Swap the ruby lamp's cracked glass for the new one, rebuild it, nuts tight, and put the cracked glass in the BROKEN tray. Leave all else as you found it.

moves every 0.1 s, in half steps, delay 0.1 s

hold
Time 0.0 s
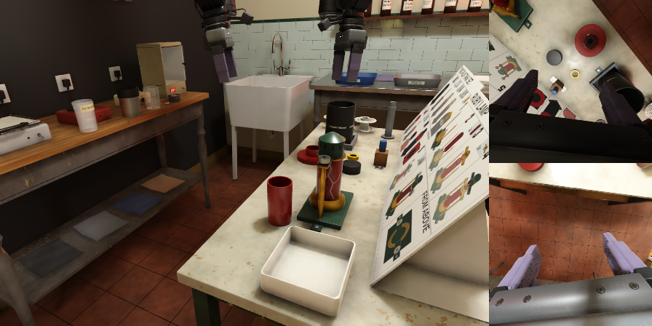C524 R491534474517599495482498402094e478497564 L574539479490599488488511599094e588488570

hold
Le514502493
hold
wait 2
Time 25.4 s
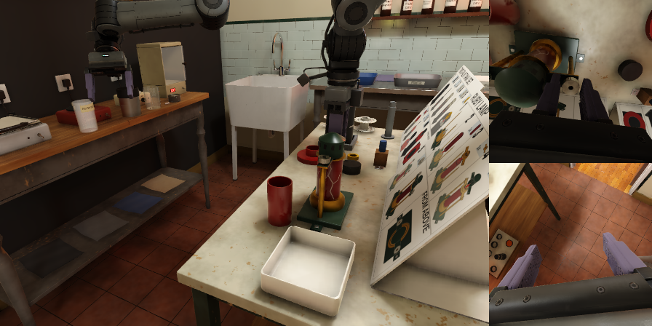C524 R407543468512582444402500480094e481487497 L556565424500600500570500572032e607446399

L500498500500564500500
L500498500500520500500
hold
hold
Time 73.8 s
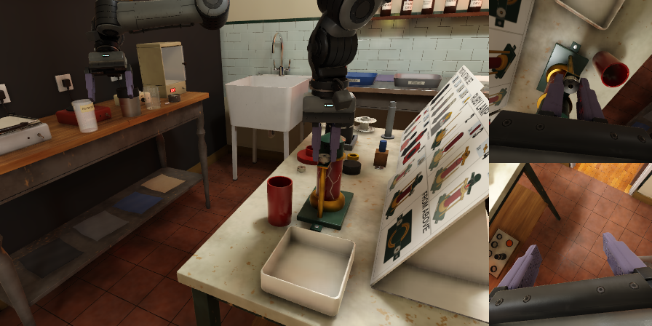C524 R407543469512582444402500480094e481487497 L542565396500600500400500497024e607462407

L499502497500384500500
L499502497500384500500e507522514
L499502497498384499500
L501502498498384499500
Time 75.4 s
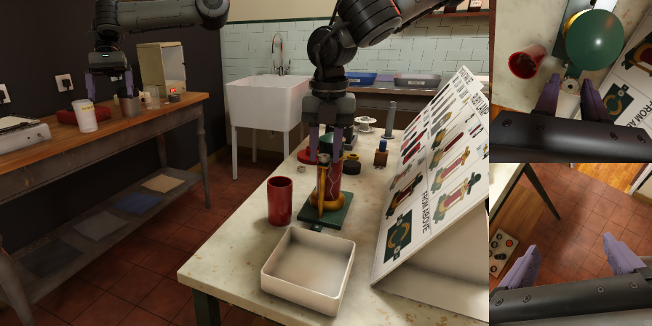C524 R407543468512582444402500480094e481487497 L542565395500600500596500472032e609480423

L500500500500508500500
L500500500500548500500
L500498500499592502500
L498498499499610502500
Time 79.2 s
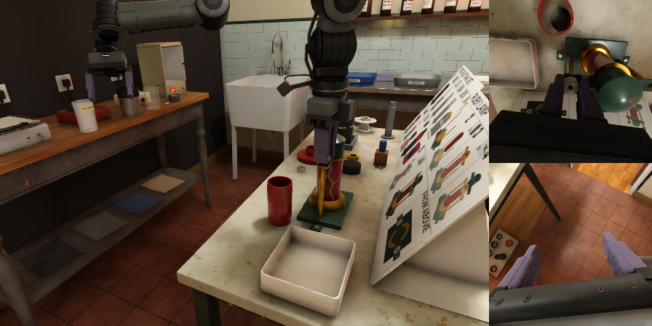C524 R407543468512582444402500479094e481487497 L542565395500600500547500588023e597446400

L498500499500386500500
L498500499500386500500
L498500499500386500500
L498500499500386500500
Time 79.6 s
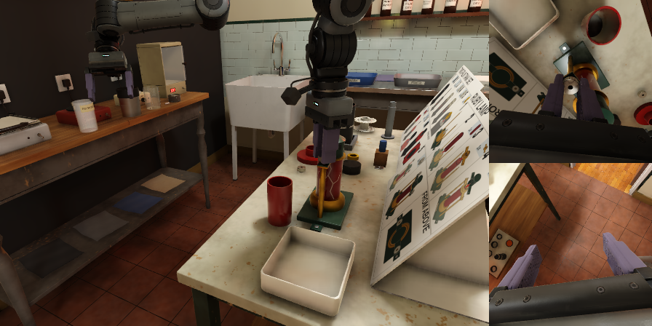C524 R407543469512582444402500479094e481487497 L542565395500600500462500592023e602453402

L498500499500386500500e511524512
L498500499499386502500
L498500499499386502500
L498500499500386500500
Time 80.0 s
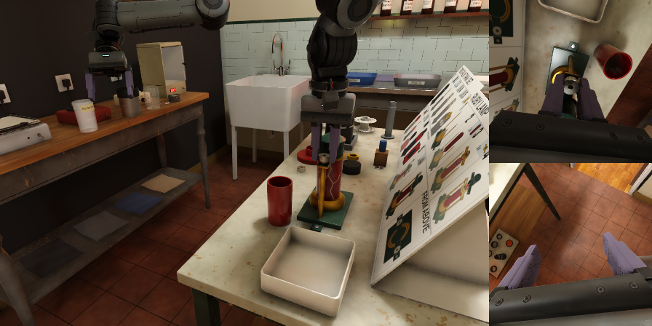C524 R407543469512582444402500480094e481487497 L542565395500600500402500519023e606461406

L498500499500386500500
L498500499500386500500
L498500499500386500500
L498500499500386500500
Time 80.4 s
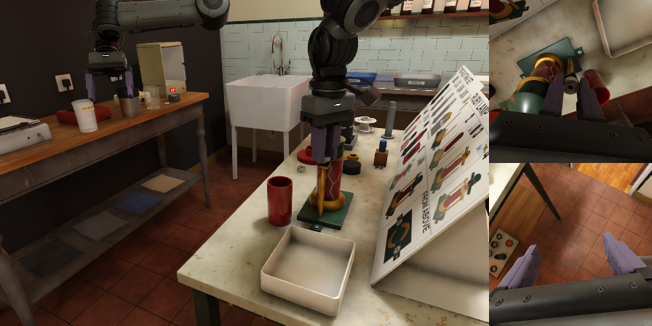C524 R407543469512582444402500479094e481487497 L542565395500600500417500445023e608465409

L498500499500386500500
L498500499500386500500
L498500499500386500500
L498500499500386500500e503520518
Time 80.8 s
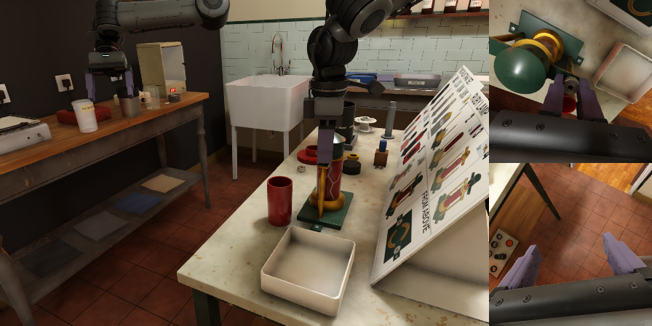C524 R407543469512582444402500480094e481487497 L542565395500600500490500401023e609471414

L498498499500386500500
L500498500500386500500
L500498500499386502500
L500498500499394502500
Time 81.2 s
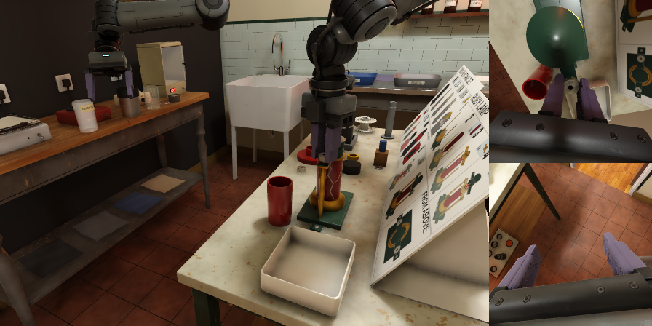C524 R407543468512582444402500479094e481487497 L542564395500600500570500429023e609476419

L500498500500436500500
hold
L501500498500498500500
L500500500
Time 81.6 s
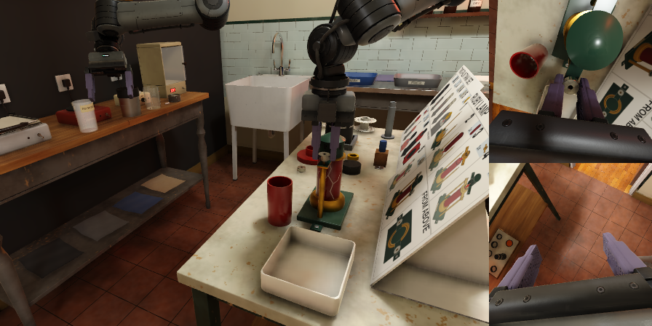C524 R407543468512582444402500480094e481487497 L542564395500600500596500472023e609480422

L500498500
L500490500
L500478500
L499462509500510500500
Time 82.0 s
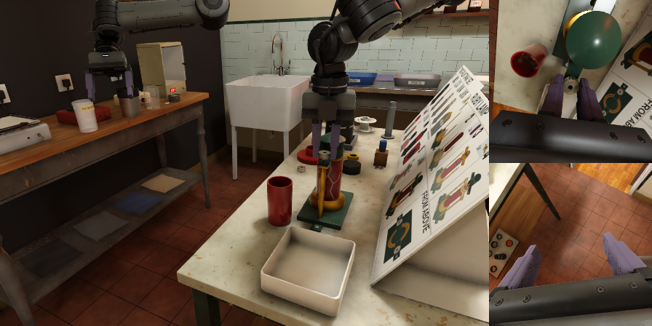C524 R407543468512582444402500479094e481487497 L542562395500600500596500472023e609480422

L495448516500520500500e504470467
L492450531500540500500e508440439
L492460554501570498500e505430437
L493480574501592498500e494432446
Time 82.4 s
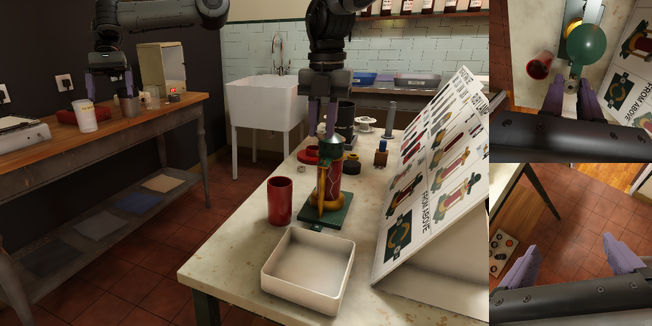C524 R407543468512582444402500479094e481487498 L540552401499600499586500449023e611473415

L491496580501598498500e478432453
L491508577501600498500e464440463
L492516576503600499500e464466482
L492522576503600499500e465492499
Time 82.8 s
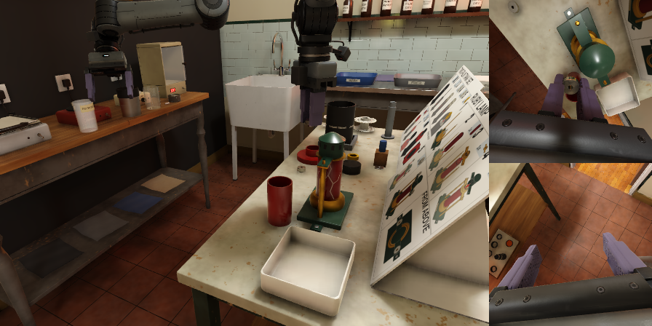C524 R407543468512582444402500479094e480487497 L538552418500600499528499404023e607459405

L490526575500600500500e464502508
L488530571500600500500e460504510
L490534567500598500500e458506514
L491542563500598500500e462516518
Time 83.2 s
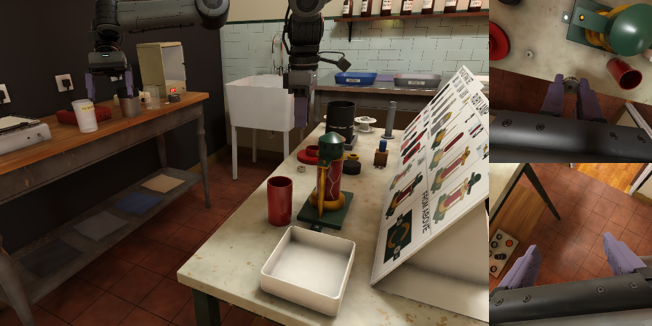C524 R407543468512582444402500479094e481487497 L536558434500600500453500412023e599458406

L491548558500600500500
L494554553500598500500
L494558546500598500500
L495564537500598500500
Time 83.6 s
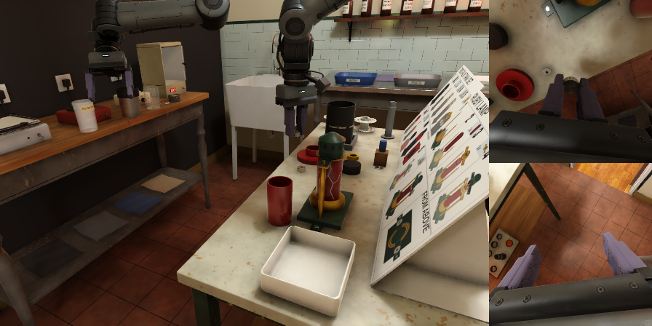C524 R407543468512582444402500480094e481487497 L534570447500600500405500469023e589461411

L495568530502600501500e447504530
L497574524502598501500e460518536
L495580518499594502500e484544547
L499578516500574500500e499554549
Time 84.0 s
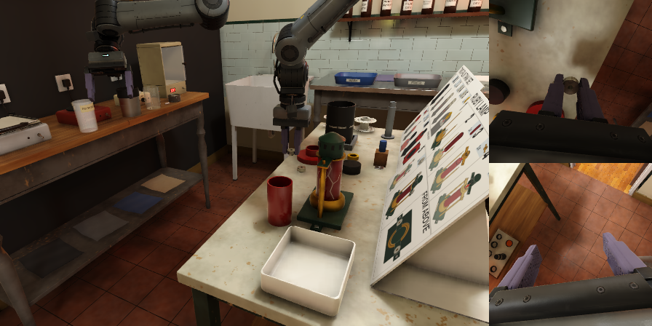C524 R407543468512582444402500480094e481487497 L533586453500600500410500543023e578464418

L500568507500544500500e502544544
L500546500499520502500e504530531
Le504512512
L500502500500502500500
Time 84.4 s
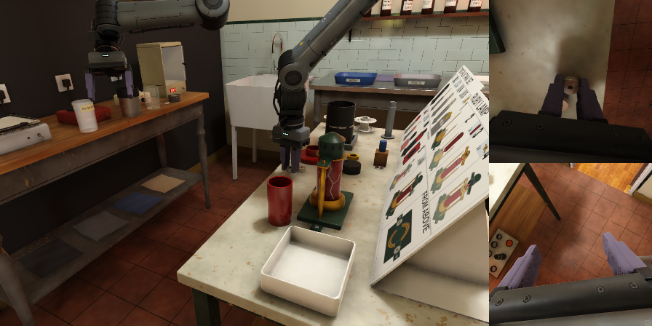C524 R407543469512582444402500480094e481487497 L533599454500600500426500568023e578474428

hold
hold
L502510501
L500518500
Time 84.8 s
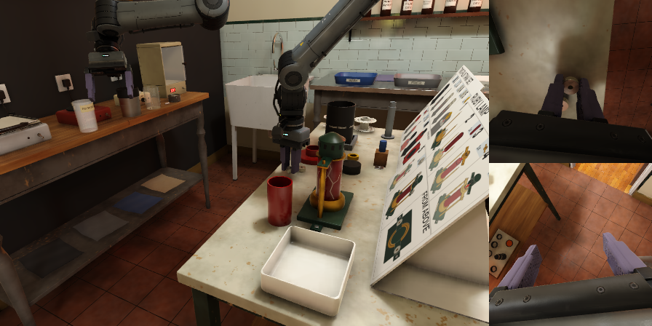C524 R407543468512582444402500480094e481487497 L533599454500600500427500568023e578474428

L499516502
L500510500500500500517e506512509
L500506500
hold
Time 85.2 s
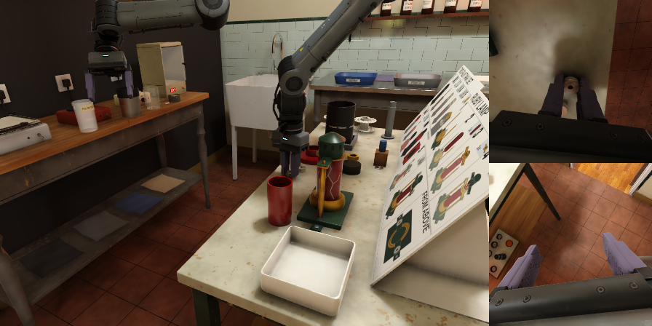C524 R407543468512582444402500479094e481487497 L533602455500600500427500568023e578477431

hold
L500500500
hold
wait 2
L500484500
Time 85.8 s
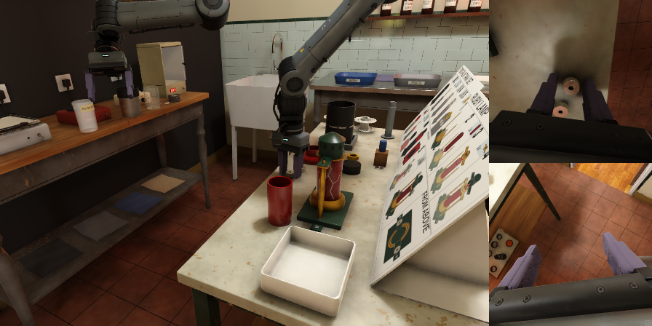C524 R407543468512582444402500479094e481487497 L533602454500600500427500568040e578477431

L500464500499500502500
L500442496498502506500
L501422491495506511510
L502404478488512523500
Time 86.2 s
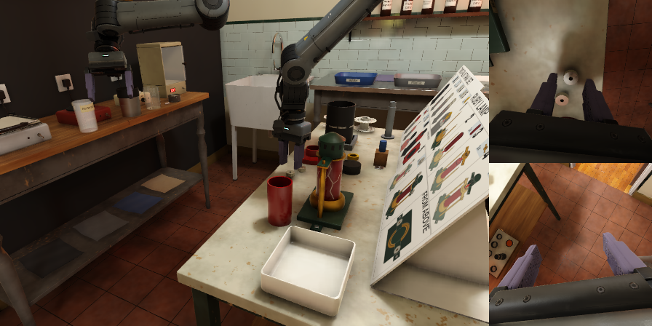C524 R407543468512582444402500479094e481487497 L533590454495600498428498569040e583471421

L504392467483518534523
L512392455481520538500e588432421
L517400444480520539536e623448438
L525410431477520540500e647458456
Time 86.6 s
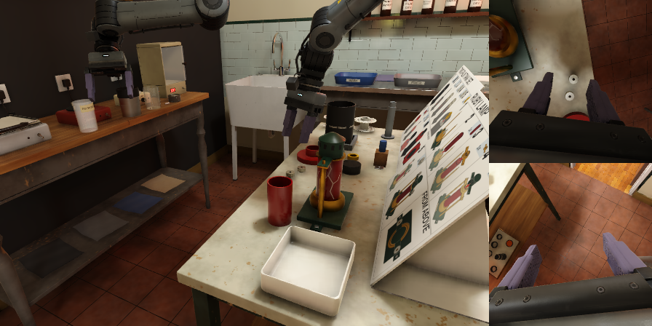C524 R407543468512582444402500479094e481487497 L535569446471595488439491579059e595460408

L530418420475520539500e654464478
L532426409472518539500e655476502
L535436404471516538500e652490526
L539458402469514537500e632502542
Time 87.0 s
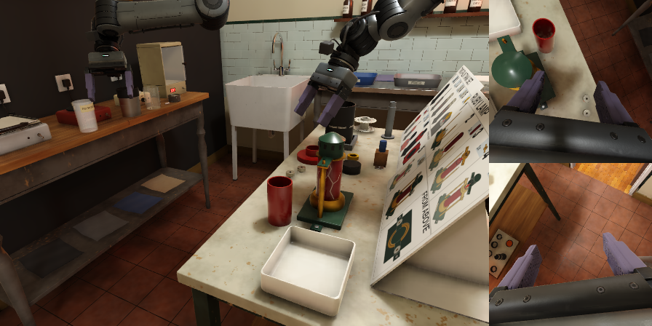C524 R407543468512582444402500479094e481487497 L542550425440577476455492589076e636451404

L539482406471514534500e602512549
L530522431478510524500e554530542
L519556460486504515500
L500562481492502509500
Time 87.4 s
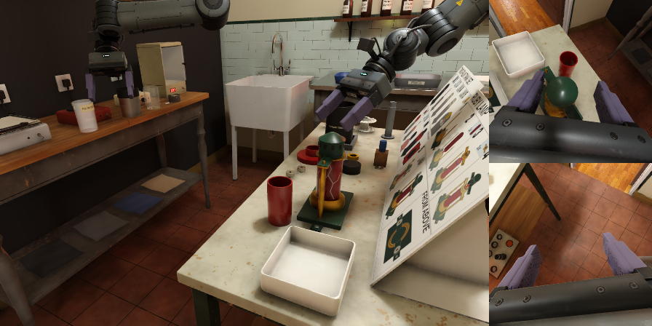C524 R407544468512582444402500479094e481487497 L548551411427561470462499592076e650454411

L490554489
L488542492
L491530496500500500476
L496514500
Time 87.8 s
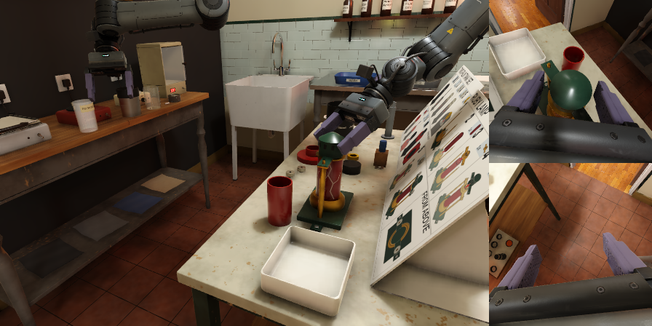C524 R407543468512582444402500480094e481487497 L546563408425558469462500593076e643463414

L500504500
hold
hold
hold
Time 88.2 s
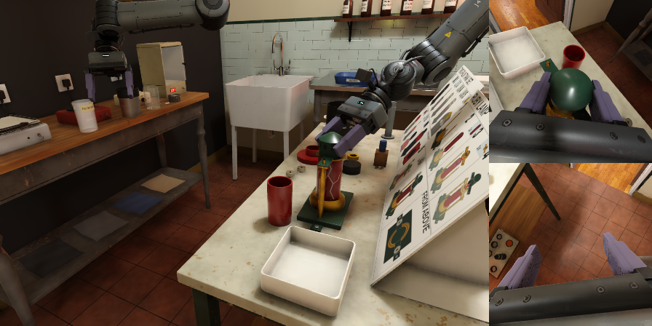C524 R407543468512582444402500479094e481487497 L546563408425558469462500593057e643464414

hold
L500500500500500500493
L500500500500500500504
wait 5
L500482500
L496462502
L482458513
L464468527
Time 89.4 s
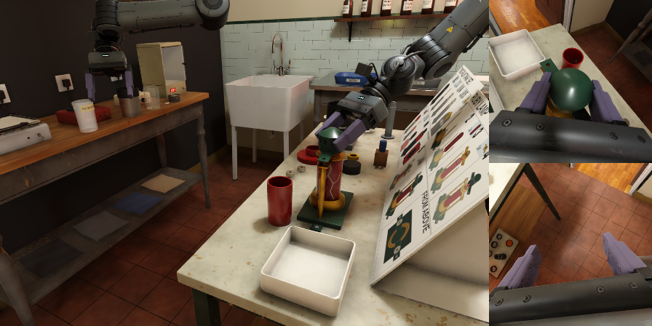C524 R407543468512582444402500479094e481487497 L546559409425559469462500593057e645461413

L441498543e458524499
L425528554
L421548556
L429562555
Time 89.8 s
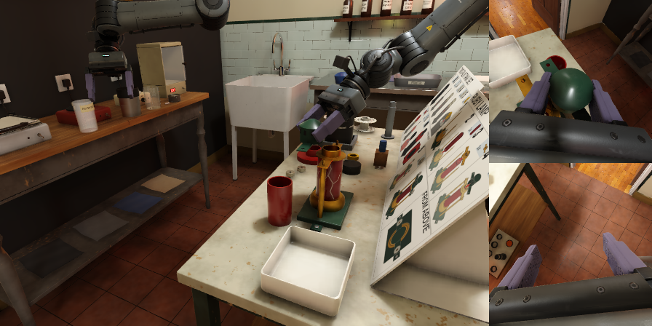C524 R407543468512582444402500480094e481487497 L532560419425558470462500593057e632470415

L443576544
L458588532
L476598518
L493602507
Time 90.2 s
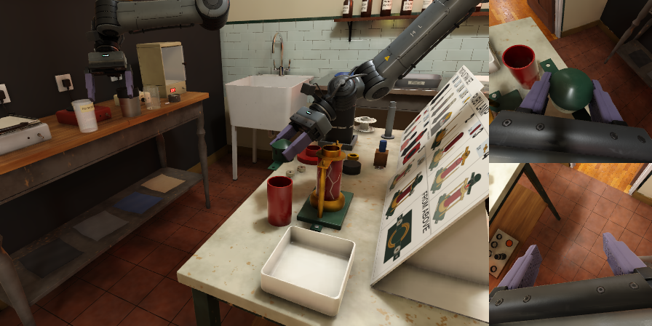C524 R407543468512582444402500480094e481487497 L520578427425558469462500593057e618484428

L502586501
L504564500
L503534499
L501510498
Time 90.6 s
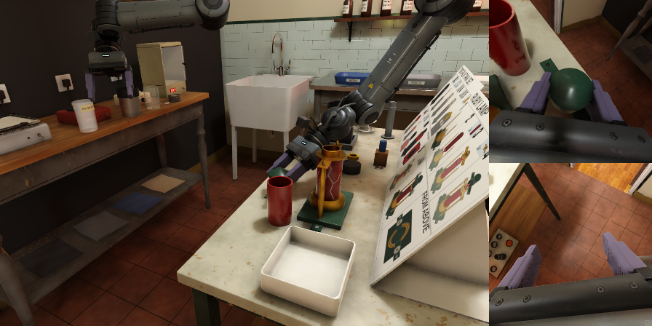C524 R407543468512582444402500480094e481487497 L520594428425558469462500593057e611490438

hold
hold
L499510502
L500518500
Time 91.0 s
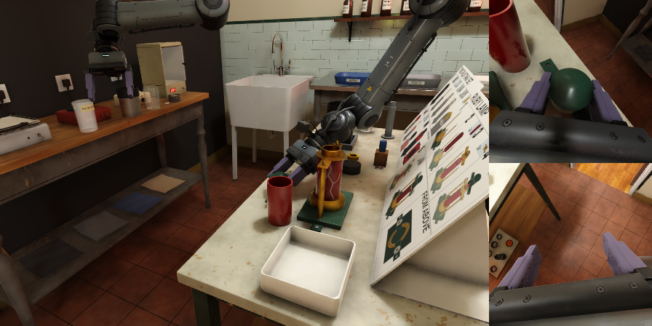C524 R407543468512582444402500479094e481487497 L520596428425558469462500593057e610491439

L501516503
L503510499501500498520
L501506498
hold
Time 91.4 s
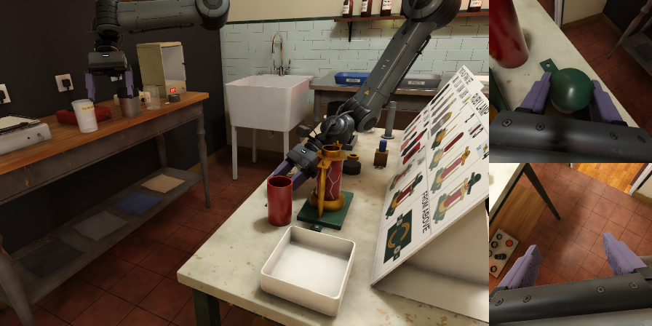C524 R407543469512582444402500480094e481487497 L520599428425559470462500593057e608492442

hold
L499500502500500500500
hold
L500500500
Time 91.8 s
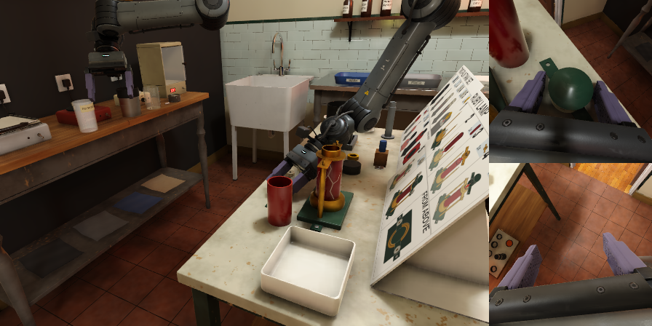C524 R407543468512582444402500480094e481487497 L520599428425559470462500593077e608492442

hold
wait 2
L509472504
L519440507e547468438
L519420500500498500500e550460430
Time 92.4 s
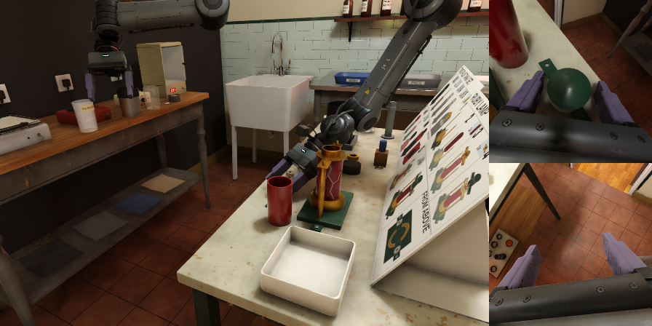C524 R407543469512582444402500480094e480487497 L521595429425559470462500593077e613489435

L508414498500496500493
L505408496500494500500
L511408490500492500486
L520410484500490500500
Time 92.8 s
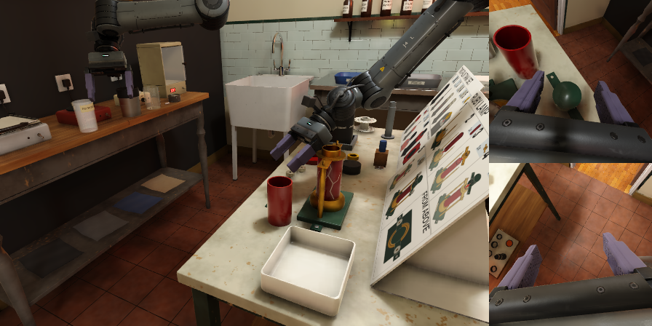C524 R407543468512582444402500479094e480487497 L523578428426559467459500591077e621482426

L528416478499490502496
L542428465499490502500
L556446453500492500500e556454472
L568470446500492500500e555456481
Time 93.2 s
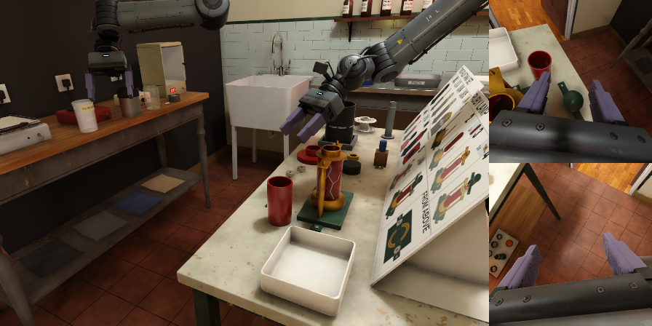C524 R407543469512582444402500479094e480487497 L530560423429559462453500588060e633473418

L571490445499492502500e552466493
L565510454499494502500e540478500
L548522462500496500500
L521530475
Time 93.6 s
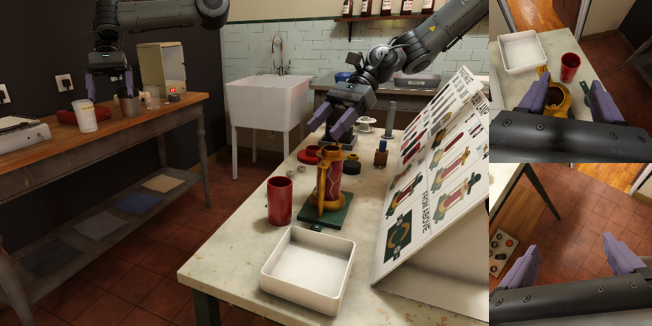C524 R407543468512582444402500479094e480487497 L545557412431559458448500585060e644465416

L499532487500498500500
L493528496
L497520498
L499510497
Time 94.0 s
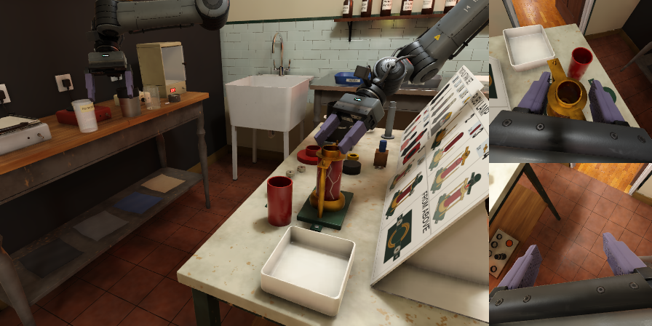C524 R407543469512582444402500480094e481487497 L547564408432559457447500585060e642468417

hold
hold
L499500502500500500476
hold
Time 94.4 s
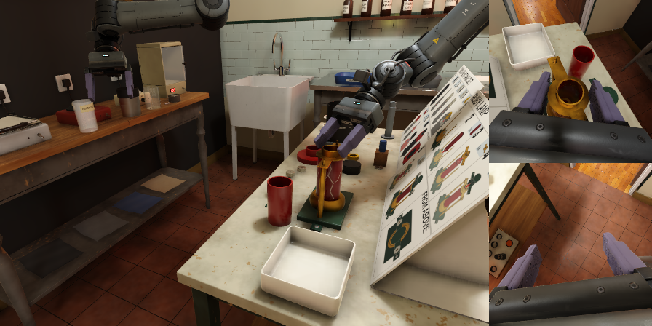C524 R407543468512582444402500480094e481487497 L547564408432559457446500584060e642468417

hold
hold
hold
hold
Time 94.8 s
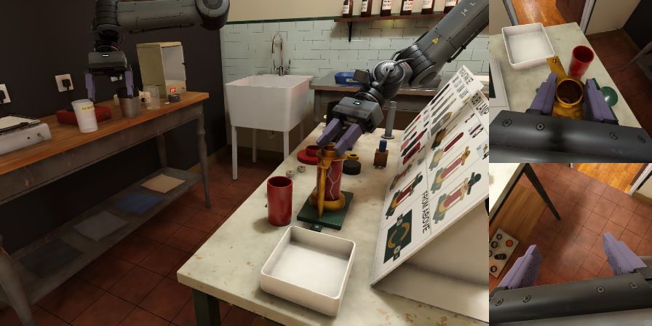C524 R407543468512582444402500479094e481487497 L547564408432559457446500584041e642468417

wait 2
L500482500500500500490
L500464504
L500458526500502500500
L501464558500504500500
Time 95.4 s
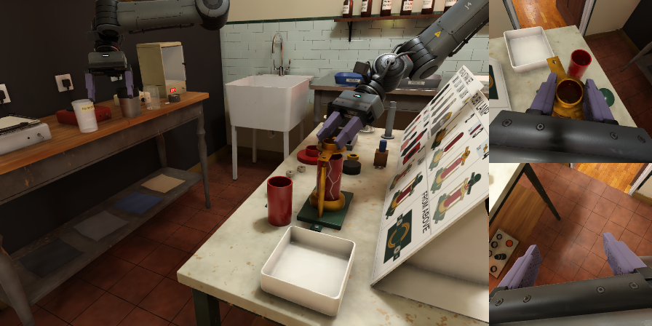C524 R407543468512582444402500479094e481487497 L547558410432559457447500585041e645465416

L499474583500504500500e502510511
L497486593499506502500e494522517
L497506593499508502500
L499528590500510500500
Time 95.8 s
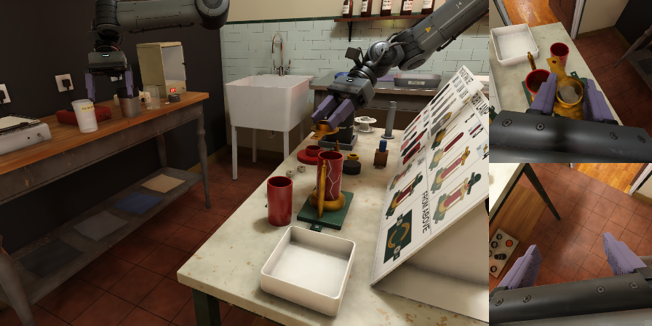C524 R407543468512582444402500480094e480487497 L547555428430559460450500587041e645468418

L500556571500508500500
L498578551500508500500
L498588537500508500500
L499592523500508500500e462540533
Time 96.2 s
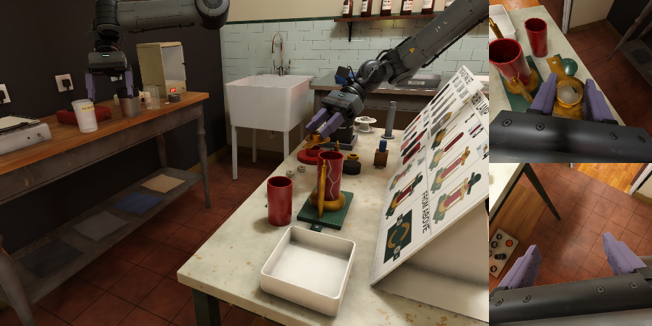C524 R407543469512582444402500480094e481487497 L546569442427559465456500590041e640478427

L500594514500508500500e460538533
L501592510500508500500
L503576507501506498500
L501554503
